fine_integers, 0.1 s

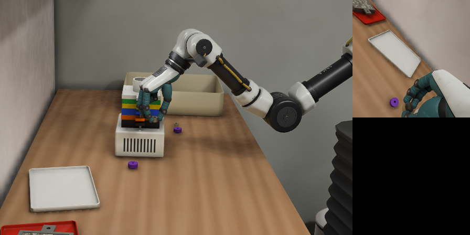R 645 -220 149, 0 0 -100, 99 16 0, 10, tips 15 35 124, 23 60 125, 6 59 124, -10 41 57, -22 41 52. Base. Camera 948 1263 623, -23 -93 -30, -97 22 5
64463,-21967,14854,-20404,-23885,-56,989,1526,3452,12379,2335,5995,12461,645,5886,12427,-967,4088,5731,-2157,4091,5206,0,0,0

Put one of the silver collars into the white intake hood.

65269,-25190,19758,-20602,-23694,-59,0,1534,4282,12146,2276,5639,12342,622,5554,12340,-969,4157,5592,-2147,4158,5063,-17,-3,-2
